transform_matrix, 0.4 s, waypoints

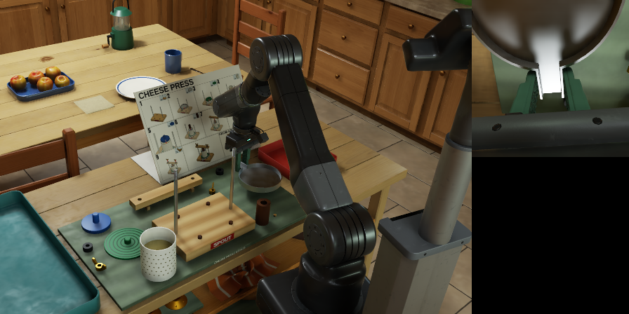R 662 -66 64, 0 0 -100, -35 94 0, 27. Base. Camera -659 626 1044, 75 -38 -54, -42 -91 6
matrix: -0.935 -0.354 0.003 0.662 -0.354 0.935 0.002 -0.066 -0.003 0.001 -1.000 0.064; gripper: 0.027
base: 0.000 0.000 0.000

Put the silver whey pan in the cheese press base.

matrix: -0.628 -0.778 -0.005 0.644 -0.778 0.628 0.004 -0.023 0.000 0.006 -1.000 0.108; gripper: 0.000
